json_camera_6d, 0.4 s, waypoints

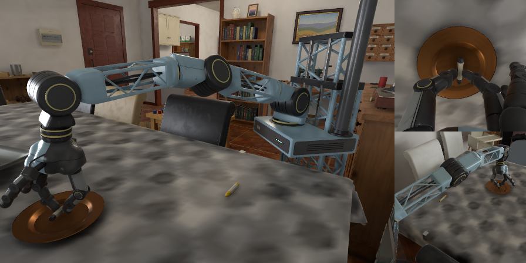R -337 179 567, -15 93 32, -99 -16 1, 8, tips 0 -17 176, 30 112 167, 0 14 178, -30 112 167. Camera 393, 1 -95 -31
{"arm": {"position": [-0.337, 0.179, 0.567], "rotation": [-0.065, 0.317, -0.946, -0.987, -0.159, 0.014], "gripper": 0.008, "thumb": [0.000, -0.017, 0.176], "index": [0.030, 0.112, 0.167], "middle": [0.000, 0.014, 0.178], "ring": [-0.030, 0.112, 0.167]}}

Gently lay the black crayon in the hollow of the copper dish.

{"arm": {"position": [-0.336, 0.190, 0.570], "rotation": [-0.065, 0.312, -0.948, -0.987, -0.163, 0.014], "gripper": 0.000, "thumb": [0.000, -0.015, 0.175], "index": [0.030, 0.116, 0.164], "middle": [0.000, 0.010, 0.177], "ring": [-0.030, 0.117, 0.164]}}
